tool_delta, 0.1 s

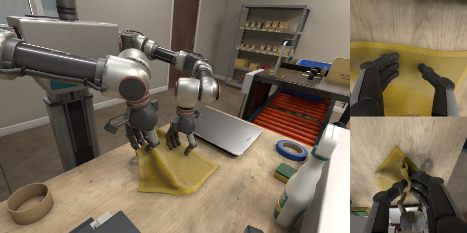R -58 328 427, 12 98 13, -75 0 67, 4, tips 0 -11 145, 23 8 147, 0 11 147, -23 7 147. L 56 425 555, 1 100 0, 72 -1 -69, 41, tips 0 30 145, 23 -29 146, 0 -29 146, -23 -29 146. Camera 445, 4 46 89, 100 -8 0

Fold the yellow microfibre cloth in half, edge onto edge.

R500500500500500500496t500502499i500500499m500496499r500499499 L500500503500500500501t500498500i500502501m500502501r500502501
